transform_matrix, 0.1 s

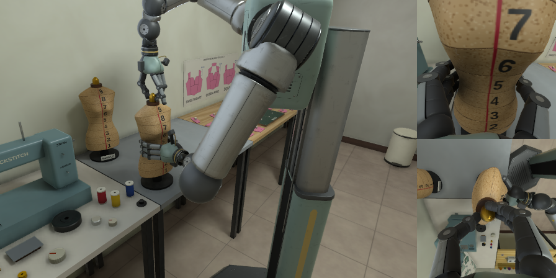R 454 -182 383, 0 0 -100, -90 44 0, 25, tips 0 -19 144, 23 7 142, 0 23 148, -23 78 145. L 442 -179 186, 74 -67 -4, -67 -74 0, 100, tips 0 62 145, 23 -60 147, 0 -56 148, -23 -60 147. Base. Camera 183 822 674, 4 -91 -41, -100 -7 5
right matrix: -0.442 -0.897 -0.001 0.454 -0.897 0.442 0.002 -0.182 -0.001 0.002 -1.000 0.383; gripper: 0.025; thumb: 0.000 -0.019 0.144; index: 0.023 0.007 0.142; middle: 0.000 0.023 0.148; ring: -0.023 0.078 0.145
left matrix: 0.028 -0.673 0.739 0.442 -0.022 -0.739 -0.673 -0.179 0.999 0.003 -0.036 0.186; gripper: 0.100; thumb: 0.000 0.062 0.145; index: 0.023 -0.060 0.147; middle: 0.000 -0.056 0.148; ring: -0.023 -0.060 0.147
base: 0.000 0.000 0.000

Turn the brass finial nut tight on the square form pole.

right matrix: -0.442 -0.897 -0.001 0.454 -0.897 0.442 0.003 -0.182 -0.002 0.002 -1.000 0.382; gripper: 0.036; thumb: 0.000 -0.027 0.144; index: 0.023 0.022 0.144; middle: 0.000 0.029 0.147; ring: -0.023 0.087 0.140
left matrix: 0.024 -0.674 0.738 0.443 -0.026 -0.739 -0.673 -0.180 0.999 -0.003 -0.035 0.186; gripper: 0.085; thumb: 0.000 0.028 0.145; index: 0.023 -0.040 0.149; middle: 0.000 -0.041 0.148; ring: -0.023 -0.041 0.148
